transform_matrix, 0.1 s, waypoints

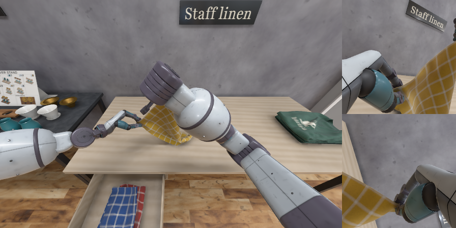R 676 -18 1203, 53 -49 -69, 84 44 33, 0, tips 18 56 151, 31 65 156, 3 60 155. L 647 174 1012, 21 -82 -54, -93 0 -37, 0, tips 21 -50 152, 29 -65 155, 6 -61 153. Base. Head 0 40. Camera 198 0 1458, 77 0 -64, 0 -100 0
right matrix: -0.141 0.835 0.531 0.676 0.752 0.439 -0.491 -0.018 -0.643 0.331 -0.690 1.203; gripper: 0.000; thumb: 0.018 0.056 0.151; index: 0.031 0.065 0.156; middle: 0.003 0.060 0.155
left matrix: -0.299 -0.930 0.211 0.647 -0.578 0.001 -0.816 0.174 0.759 -0.367 -0.538 1.012; gripper: 0.000; thumb: 0.021 -0.050 0.152; index: 0.029 -0.065 0.155; middle: 0.006 -0.061 0.153
base: 0.000 0.000 0.000
head: 0.001 0.699

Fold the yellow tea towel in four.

right matrix: -0.150 0.836 0.527 0.670 0.812 0.408 -0.417 -0.042 -0.564 0.366 -0.740 1.212; thumb: 0.027 0.089 0.133; index: 0.027 0.034 0.141; middle: 0.008 0.047 0.147
left matrix: -0.386 -0.906 0.174 0.645 -0.594 0.100 -0.798 0.167 0.706 -0.411 -0.577 1.039; thumb: 0.027 -0.084 0.135; index: 0.029 -0.040 0.142; middle: 0.007 -0.052 0.148
head: 0.010 0.709
